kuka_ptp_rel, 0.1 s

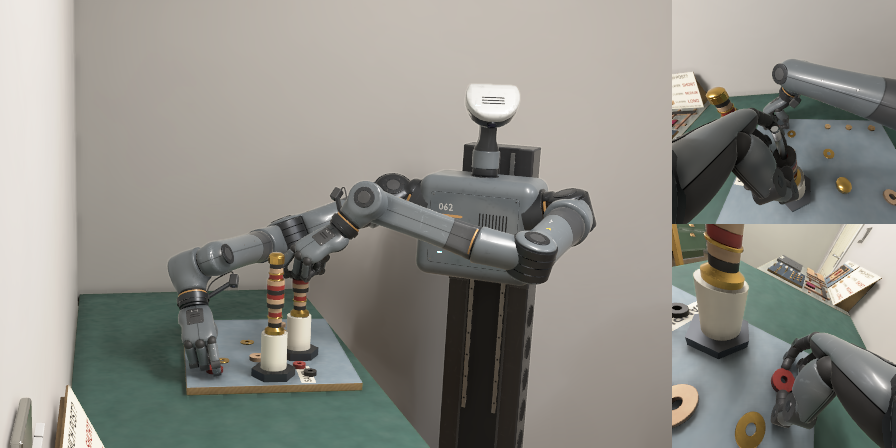R joints 51 52 -33 57 89 -67 -26, 700 -357 16, -12 16 -98, 86 51 -3, 16, tips 16 24 108, 26 67 109, 6 44 67, -13 40 59. L joints 78 14 -58 90 58 -69 70, 519 -258 186, -25 -35 -90, -89 45 7, 17, tips 18 -23 108, 26 -68 109, 6 -45 65, -13 -42 58. Torso joints 618. Camera 2174 550 648, -90 -40 -18, -41 91 4

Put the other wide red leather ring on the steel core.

R: PTP_REL {A1 -0.13, A2 0.98, A3 0.39, A4 1.73, A5 0.24, A6 -0.91, A7 0.72}
R: GRIP(0.7)
R: SET_middle({middle_x 0.0, middle_y 0.0, middle_z -1.4})
L: GRIP(17.5)
L: SET_thumb({thumb_x 0.0, thumb_y 2.0, thumb_z 0.0})
L: SET_index({index_x 0.0, index_y -2.0, index_z 0.0})
